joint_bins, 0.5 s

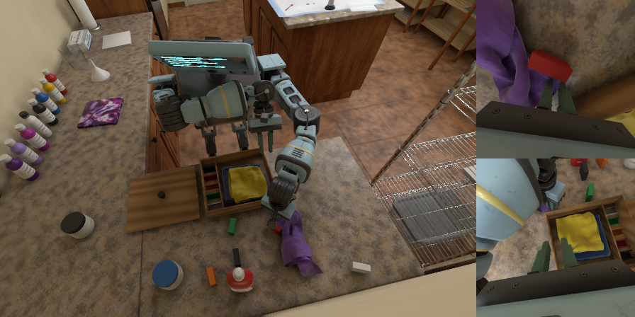R joints 147 -7 -85 89 83 -99 94, 466 116 1096, 56 -5 -82, -1 -100 5, 22. L joints 128 11 -98 52 100 -89 -4, 656 112 923, 0 0 -100, -69 -72 0, 12. Torso joints 362. Base. Camera 949 -45 1763, -57 7 -82, 19 98 -5

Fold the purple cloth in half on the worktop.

128 128 128 128 128 128 128 52 127 128 129 127 128 128 125 0 128 128 128 128
